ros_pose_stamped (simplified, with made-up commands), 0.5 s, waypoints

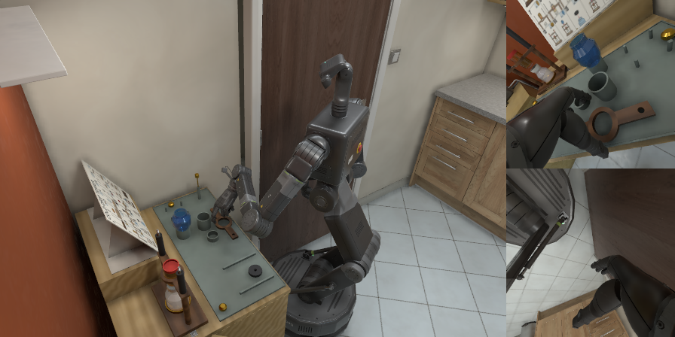R 91 -197 717, -81 -41 -42, 54 -26 -80, 96, tips 15 -12 123, 21 106 124, 4 106 125, -13 107 122, -28 104 102. L 367 302 847, 0 1 -100, -25 -97 -1, 96, tips 15 10 124, 24 -104 125, 6 -104 125, -10 -40 66, -22 -39 59. Base. Camera -422 1314 2055, 42 -68 -59, -85 -53 0
right_pose: {position: {x: 0.0914, y: -0.1965, z: 0.7170}, orientation: {x: -0.605, y: -0.586, z: 0.514, w: 0.163}}
right_gripper: {position: 0.0960}
right_thumb: {thumb_x: 0.0149, thumb_y: -0.0120, thumb_z: 0.1231}
right_index: {index_x: 0.0211, index_y: 0.1057, index_z: 0.1242}
right_middle: {middle_x: 0.0039, middle_y: 0.1064, middle_z: 0.1253}
right_ring: {ring_x: -0.0126, ring_y: 0.1067, ring_z: 0.1216}
right_little: {little_x: -0.0282, little_y: 0.1044, little_z: 0.1022}
left_pose: {position: {x: 0.3666, y: 0.3021, z: 0.8465}, orientation: {x: -0.992, y: 0.124, z: -0.002, w: 0.004}}
left_gripper: {position: 0.0960}
left_thumb: {thumb_x: 0.0147, thumb_y: 0.0103, thumb_z: 0.1236}
left_index: {index_x: 0.0240, index_y: -0.1041, index_z: 0.1249}
left_middle: {middle_x: 0.0062, middle_y: -0.1041, middle_z: 0.1255}
left_ring: {ring_x: -0.0098, ring_y: -0.0401, ring_z: 0.0658}
left_little: {little_x: -0.0217, little_y: -0.0392, little_z: 0.0595}
base: {forward: 0.0000, left: 0.0000, turn_left: 0.000}

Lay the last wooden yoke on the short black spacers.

right_pose: {position: {x: 0.0914, y: -0.1964, z: 0.7170}, orientation: {x: -0.605, y: -0.586, z: 0.514, w: 0.163}}
left_pose: {position: {x: 0.3659, y: 0.3034, z: 0.8126}, orientation: {x: -0.992, y: 0.128, z: -0.003, w: -0.001}}
left_gripper: {position: 0.0867}
left_thumb: {thumb_x: 0.0149, thumb_y: 0.0027, thumb_z: 0.1251}
left_index: {index_x: 0.0235, index_y: -0.0996, index_z: 0.1259}
left_middle: {middle_x: 0.0062, middle_y: -0.0998, middle_z: 0.1255}
left_ring: {ring_x: -0.0098, ring_y: -0.0400, ring_z: 0.0654}
left_little: {little_x: -0.0216, little_y: -0.0392, little_z: 0.0595}
